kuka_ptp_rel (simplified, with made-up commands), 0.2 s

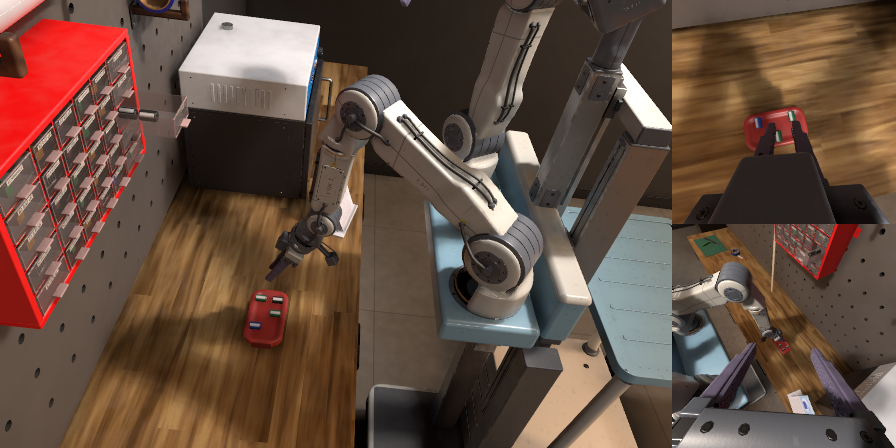R joints 59 -12 90 44 113 83, 508 -261 776, 42 54 -73, 79 -61 -1, 80. L joints -33 58 117 21 -22 5, 691 -41 173, 44 -12 -89, -12 -99 8, 24. Torso joints 960. Camera 581 851 1129, -2 -75 -66, -99 -6 10

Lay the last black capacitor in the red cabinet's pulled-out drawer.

L: PTP_REL {A1 -2.28, A2 6.58, A3 -4.07, A4 0.84, A5 -2.38, A6 5.14}
